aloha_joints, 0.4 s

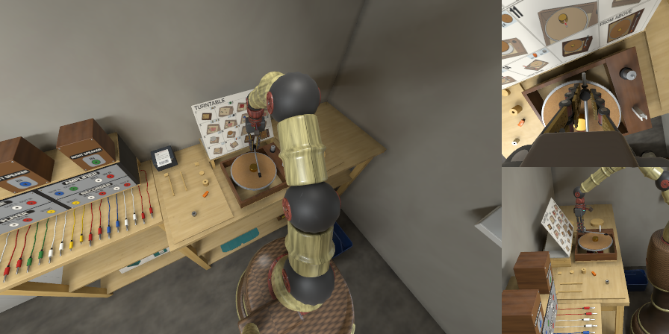R joints 13 30 15 84 1 51 4, 668 -138 164, 0 1 -100, -29 -96 -1, 20. Torso joints 277. Base. Camera 47 160 900, 54 -24 -80, -41 -91 0
[0.219, 0.525, 0.254, 1.468, 0.010, 0.894, 0.066, 0.15, 0.277, 0.000, 0.000, 0.000]

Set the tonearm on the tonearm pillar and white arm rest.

[0.356, 0.562, 0.230, 1.397, 0.006, 0.949, -0.346, 0.00, 0.277, 0.000, 0.000, 0.000]
